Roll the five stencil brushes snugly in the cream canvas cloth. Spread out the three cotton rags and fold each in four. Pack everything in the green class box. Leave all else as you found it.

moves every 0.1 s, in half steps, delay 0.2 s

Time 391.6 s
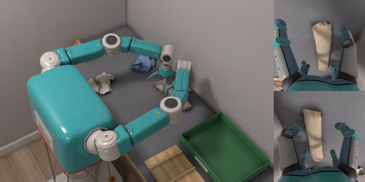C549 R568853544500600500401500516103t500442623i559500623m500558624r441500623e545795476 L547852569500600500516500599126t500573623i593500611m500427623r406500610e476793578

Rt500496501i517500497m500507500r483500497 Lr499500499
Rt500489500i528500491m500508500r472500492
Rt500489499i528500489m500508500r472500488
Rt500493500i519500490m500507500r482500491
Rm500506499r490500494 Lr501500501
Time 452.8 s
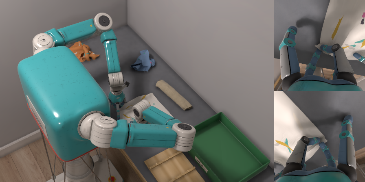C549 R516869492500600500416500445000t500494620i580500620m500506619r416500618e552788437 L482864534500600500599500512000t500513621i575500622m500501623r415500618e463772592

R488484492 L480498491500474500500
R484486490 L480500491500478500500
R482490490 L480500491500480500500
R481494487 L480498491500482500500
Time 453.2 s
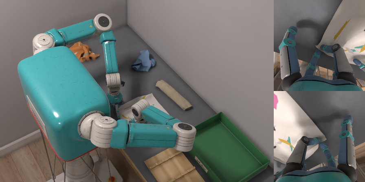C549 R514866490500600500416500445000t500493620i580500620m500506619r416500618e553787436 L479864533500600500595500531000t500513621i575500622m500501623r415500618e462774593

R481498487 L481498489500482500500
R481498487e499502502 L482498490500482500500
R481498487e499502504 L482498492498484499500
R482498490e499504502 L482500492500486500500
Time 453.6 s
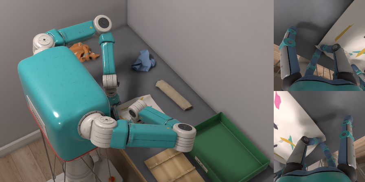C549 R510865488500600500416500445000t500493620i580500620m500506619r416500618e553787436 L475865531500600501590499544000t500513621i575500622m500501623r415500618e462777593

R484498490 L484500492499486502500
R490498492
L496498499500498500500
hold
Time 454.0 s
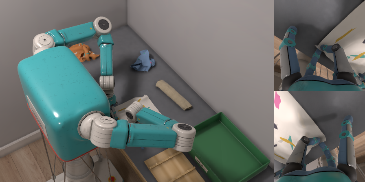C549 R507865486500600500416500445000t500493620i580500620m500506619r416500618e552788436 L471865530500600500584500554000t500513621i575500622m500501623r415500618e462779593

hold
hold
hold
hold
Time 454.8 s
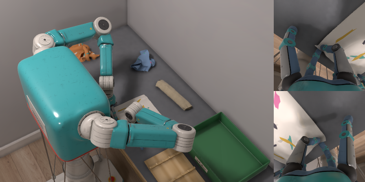C549 R506866485500600500416500445000t500493620i580500620m500506619r416500618e552789436 L471866530500600500584500555000t500513621i575500622m500501623r415500618e462779593

L500506500e501506498
R500500500
L498498499
hold
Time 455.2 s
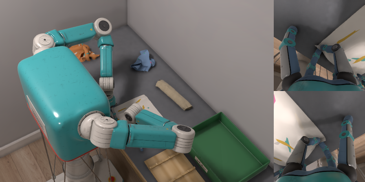C549 R506868485500600500417500445000t500494620i580500620m500506619r416500618e552790436 L471868530500600500584500555000t500513621i575500622m500501623r415500618e462780593

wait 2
R496498499t500509494i502500499m500487492r498500499 L498498499t500489494i502500499m500519486r499500499
R495498496t500499499i509500494m500498499r496500497 L496498499t500497498i508500496m500503495r496500497
R493498495t500488502i514500490m500511503r491500493 Lt500506501i516500491m500484500r494500495
R495498496t500485503i511500492m500516504r492500494 L497498497t500509502m500477501r487500490
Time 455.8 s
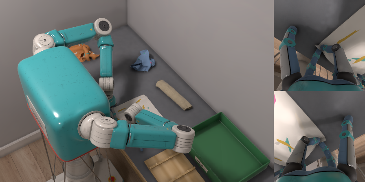C549 R506868485500600500417500445000t500493620i581500620m500506619r416500618e552790436 L471868530500600500584500555000t500513621i576500621m500501623r416500618e462780593

R495498496t500487503m500516504r493500494 L495498496t500510503i511500493m500477501
R493498495i504500497m500509502r494500495 Lt500505501i508500494m500486501
R493498495i504500497 L496498499t500503500i506500495m500494500r497500497
R495498496 L497500497t500502500m500499500r498500498
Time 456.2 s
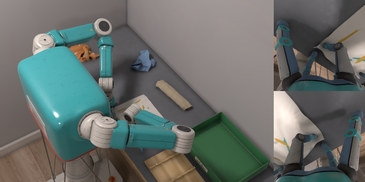C549 R505868484500600500416500445027t500479623i592500612m500520623r407500612e552791436 L470868529500600500584500555026t500521623i592500612m500481623r406500611e462781593

R495500496t500499500
R493500495i502500498 L497498497r498500498
R493500495i501500499 L495498496t500501501r497500497
R493500495t500501499 Lt500501501
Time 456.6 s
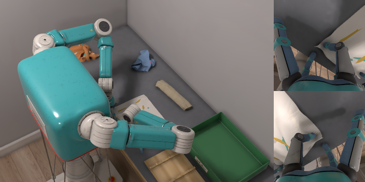C549 R504868484500600500417501445032t500476624i595500609m500522623r403500608e552791436 L470868529500600500584500555031t500522623i596500608m500478623r406500610e462781592

Rt500502499 Lr498500498
hold
Rt500502500 Lt500499500
hold
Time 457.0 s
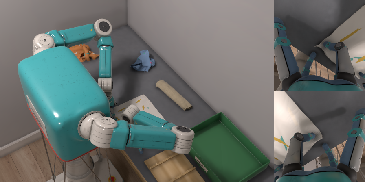C549 R503868483500600500417500445031t500477623i596500609m500522623r403500608e551792436 L469867529500600500584500555032t500524624i596500608m500478623r407500611e462781592

R498496499t500502500 Lr498500498
R499490497 L498492499t500499500
R501480498 L498482499t500498500
R502472501 L500472500r498500498
R502468501t500499500 L502470501
R500472500 L502472501t500500499r498500498
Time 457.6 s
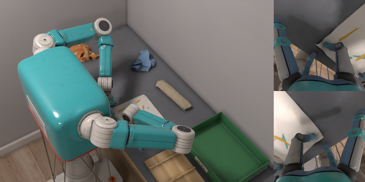C549 R503866483500600500416500445030t500479623i596500609m500522623r403500608e552791436 L469865529500600500584500555031t500522624i596500608m500478623r408500612e462780593

R500480500 L500478500t500501500r498500498
R500488500 Lr498500498
hold
hold
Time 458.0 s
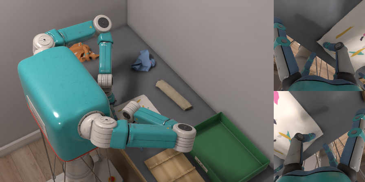C549 R503861483500600500416500445031t500478623i596500609m500522623r403500608e553787436 L470860529500600500584500555031t500522623i596500608m500478623r409500613e462776594

Lr496500497
Rt500501500m500499500 L500496500t500499500
R507496505e503486503 L509494505
R517492512e504482501 L519492511r497500497
R530490519 L531490519r497500497
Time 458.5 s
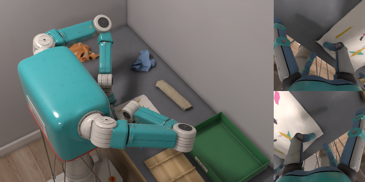C549 R503861484500600500416500445031t500478623i596500609m500522623r403500608e553787436 L470860529500600500584500555031t500522623i596500608m500478623r408500612e462776594

R540488524 L542488525r497500497
R550484532m500501500 L554486533e495474509
R559482537 L565482539
R568484541 L572480544
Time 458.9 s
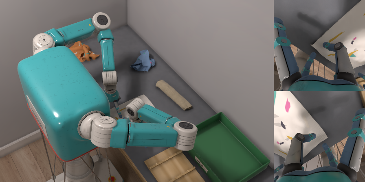C549 R511859488500600500416500445029t500479623i596500609m500521623r403500608e554782435 L478858533500600500584500555030t500522623i596500608m500478623r407500612e460772596

R572486544 L576484543
R573492546e499484515 L577492546
R573500546e498488523 L577500546
R568506543e497502520 L572508542501500498500
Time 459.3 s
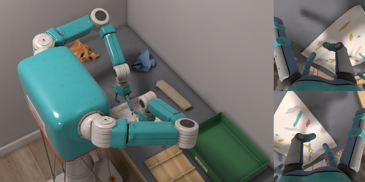C549 R524856496500600500416500445030t500479623i596500609m500522623r403500608e554778435 L491856542500600500584500555030t500522623i596500608m500478623r407500611e459769597

R562510536e497508522 L565510537
R551508530e497506522 L555508530
R540506524e497510516 L544508526
R527504520e497508516 L531504519
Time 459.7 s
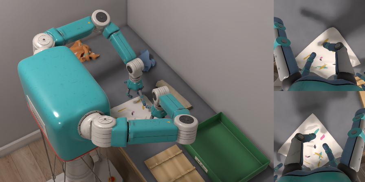C549 R539858505500600500416500445030t500479623i596500609m500522623r403500608e554778440 L507857551500600500584500555030t500522623i596500608m500478623r407500611e461771595

R519502511e498502512 L519500511
R511500506e499504504 L509498505
L502498501
hold
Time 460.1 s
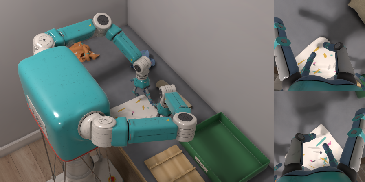C549 R547859509500600500416500445030t500479623i596500609m500522623r403500608e553779443 L515859555500600500584500555030t500522623i596500608m500478623r407500611e462774593

hold
R499504497 L501504498
R501512496 L503512499
R502518494 L503516497
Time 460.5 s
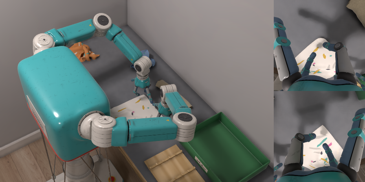C549 R547859510500600500416500445030t500479623i596500609m500522623r403500608e553779443 L515859556500600500584500555030t500522623i596500608m500478623r407500611e462774593

R502518494 L503516497
R502516494 L503516499
R503516497 L503516499
R501516498 L501516498
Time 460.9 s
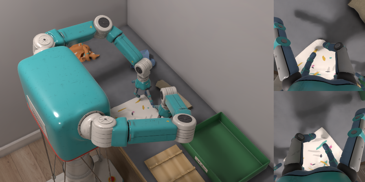C549 R548863509500600500416500445030t500479623i596500609m500522623r403500608e553781443 L516862555500600500584500555030t500522623i596500608m500478623r407500611e463776592

R499516497 L500516500
R499516497 L498514499
R500512500 L498512499
R500506500
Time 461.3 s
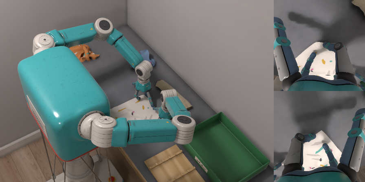C549 R548867508500600500416500445030t500479623i596500609m500522623r403500608e552784443 L517867555500600500584500555030t500522623i596500608m500478623r407500611e464779591

L500504500
Rt500502499m500497499 Lm500500501
Rt500506498i496500503m500492498r503500502
Rt500509496i495500504m500488495r506500505 Lt500495500m500503501
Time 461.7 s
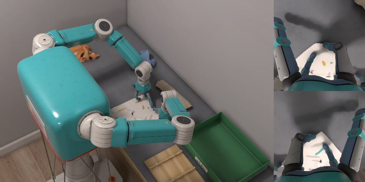C549 R548868508500600500416500445030t500479623i596500609m500522622r403500608e552785443 L517868555500600500584500555030t500521623i596500608m500478622r407500611e464780590

Rt500512494i495500504m500482492 Lm500504501
Rt500512494i495500504m500482491r505500504 Lt500494500m500499501
Ri495500504r505500504 Lt500494500m500499500
Rt500505498i494500504m500492497r505500504 Lt500494500
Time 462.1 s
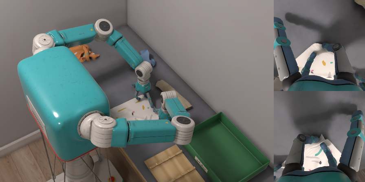C549 R548869508500600500416500445005t500490618i591500612m500509617r409500613e552785443 L517868555500600500584500555025t500517623i596500608m500479623r407500611e464780590

Rt500505499i494500504r506500504 Lt500494499
Rt500506498i494500504m500492496 Lt500494499
Rt500508496i494500503m500490495 Lt500495500m500499501
Rt500510496i494500503m500489495r503500502 Lt500496500
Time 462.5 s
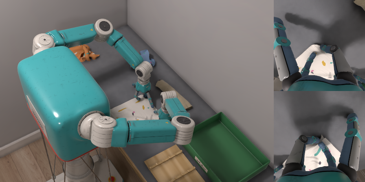C549 R548869508500600500416500445000t500492618i585500617m500505616r415500617e552785443 L517868555500600500584500555020t500510623i596500608m500477623r407500611e464780590

Rm500488494r504500502 Lt500495500m500499501
Rt500511495i495500502m500487493r503500502 Lt500495500
Rt500512494m500486492 Lt500495500
R498500499r502500501 Lt500495500
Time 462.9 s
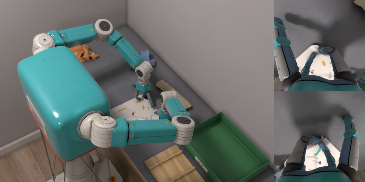C549 R548869508500600500416500445000t500493620i579500620m500505618r419500620e552785443 L517868555500600500584500555014t500505623i596500608m500477623r407500611e464780590

Rt500512493i498500501m500485491r500500499 Lt500496498i499500501m500505499
Rm500484490 Lt500491493i496500504m500515494r499500499
Rr501500500 Lt500486489i495500504m500524488r502500502
Rt500512492r504500502 Lt500488491i495500504m500522489r505500504
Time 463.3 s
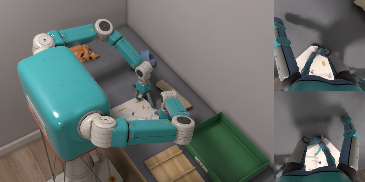C549 R548869508500600500416501445000t500494621i577500621m500506619r421500620e552785443 L517868555500600500584500555008t500499622i596500609m500478622r407500611e464780590

Li495500504m500519490r505500504
Li495500504r505500504
Li494500504r504500503
Li494500504
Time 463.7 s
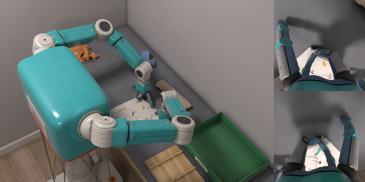C549 R548869508500600500416501445000t500494621i576500621m500506619r423500621e552785443 L517868555500600500584500555000t500496620i590500614m500483620r411500615e464780590

Li494500504r502500501
Li494500503
hold
R498500499 Lr503500502
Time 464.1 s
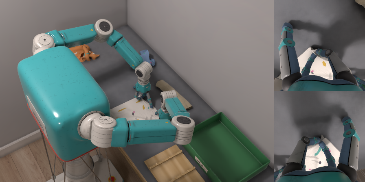C549 R548869508500600500416501445000t500494621i576500621m500506619r424500622e552785443 L517868555500600500584500555000t500496620i583500618m500483620r415500618e464780590

Li496500502r504500502
L498498499i496500502
hold
Lr503500501
Lr504500502
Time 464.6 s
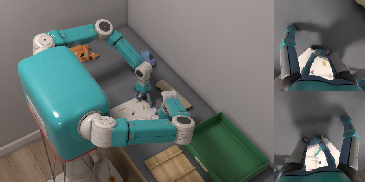C549 R548869508500600500416500445000t500494621i576500621m500506619r424500622e552785443 L517868555500600500584500555000t500496620i577500621m500483621r419500619e464780590

Lr504500502
hold
Lr502500501
R498498499 L500496500
R501492503 L503490503
R505484504 L506482506
R506476506 L510478508
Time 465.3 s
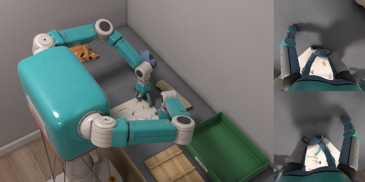C549 R548869508500600500416500445000t500494621i576500621m500506619r424500622e552785443 L517868555500600500584500555000t500497620i576500622m500484621r424500622e464780590

R510474508 L512476508
R513480511 L514480509
R517486512 L517484512
R518490515 L519490513
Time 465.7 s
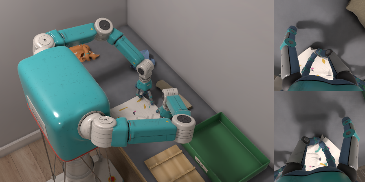C549 R550864510500600500416500445000t500494621i576500622m500506619r424500622e552782444 L519864557500600500584500555000t500497620i576500622m500484621r424500622e464778590

R518494515 L519494513
R518496515 L519498513
R520498515 L518498515
R520498515 L520498515
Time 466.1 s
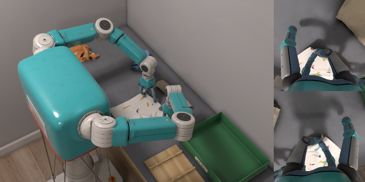C549 R554863513500600500416500445000t500494621i576500622m500506619r424500622e552782446 L523863560500600500584500555000t500497620i576500622m500484621r424500622e465778589

R518498515 L519498513
R516496514 L518498510
R515496512 L516496510
L508496507
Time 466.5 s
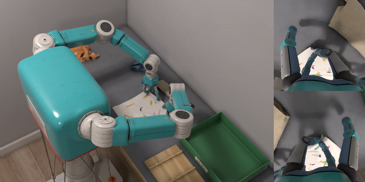C549 R559863516500600500416500445000t500494621i576500622m500506619r424500622e551783449 L528863563500600500584500555000t500497620i576500622m500484621r424500622e466780587

R502498501
R498498499
hold
hold
hold
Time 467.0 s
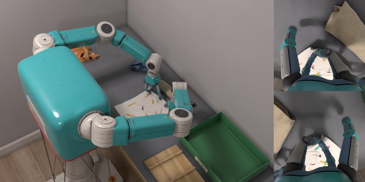C549 R561863518500600500416500445000t500494621i576500622m500506619r424500622e551784451 L530863564500600500584500555000t500497620i576500622m500484621r424500622e467781586

R491490495 L493490495
R485482488501500498500 L484482490503500499500
R478474484501500496500 L475474485503500497500
R473470480501500496500 L470470481501500496500
R470468481503500497500 L469468481501500496500
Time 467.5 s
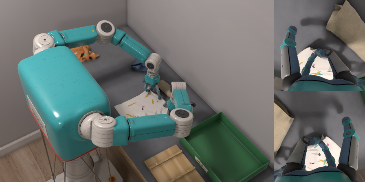C549 R559862517501600501416501445000t500494621i576500622m500506619r424500622e551782450 L528861564500600501584499555000t500497620i576500622m500484621r424500622e466779587

R471468479503500497500 L469470481503500497500
R469470479504500495500 L467472480504500495500
R465474477504500495500 L467474478504500495500
R464478475505500493500 L464478477504500495500
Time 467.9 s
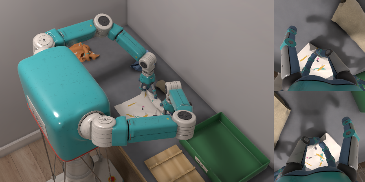C549 R554856513503600502416504445000t500494621i576500622m500506619r424500622e553778444 L522855560503600502584496555000t500497620i576500622m500484621r424500622e463773592

R464480475505500493500e504478482 L464480477505500493500
R462484474505500493500e503480484 L462484474505500491500
R462488474505500491500e502492482 L462488474505500491500
R463496472506500489500e501500484 L462494474505500491500
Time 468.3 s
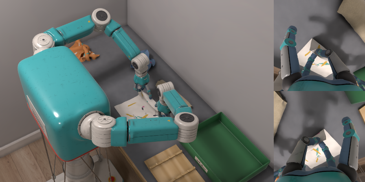C549 R546851508508599506417510446000t500494621i576500622m500506619r424500622e554774439 L515851555508600506583490554000t500497620i576500622m500484621r424500622e461767595

R462500474508500490500 L460500474506500489500
R462508474508500490500 L460508476508500490500
R462512474508500490500 L464510477508500488500e508500490
R464516475508500490500 L464516475508500490500e511504487
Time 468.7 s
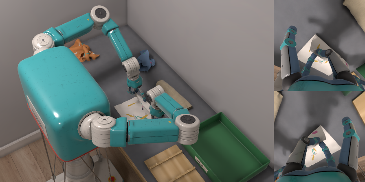C549 R538851503515598510418519446000t500493621i576500622m500506619r424500622e555773435 L507850550515598510582482554000t500497620i576500622m500484621r424500622e460764596

R465518477508502490500 L466520476506500489500
R469524481506502489500 L467526480505500491500
R472524484505500491500 L472526482505500491500
R479520486505500493500 L477522486505500493500
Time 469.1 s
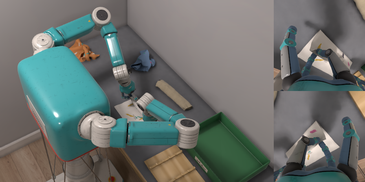C549 R531854498523596516420528448000t500493621i576500622m500506619r424500622e554777433 L500854545524596515580472552000t500497620i576500622m500484621r424500622e462765594

R485514488504500495500 L485514488504500495500
R491508495 L491506495
L494502498
hold
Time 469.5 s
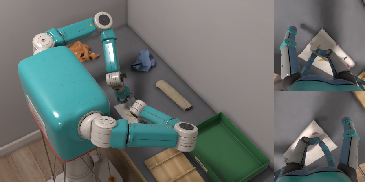C549 R527859495529594519421534449000t500493621i576500622m500506619r424500622e554783434 L495859542529594518579466551000t500497620i576500622m500484621r424500622e464771592

hold
hold
R492502497501500498500 L494504498501500498500
R487510495503500497500 L489510496503500497500
R486514493503500497500 L486514493503500497500
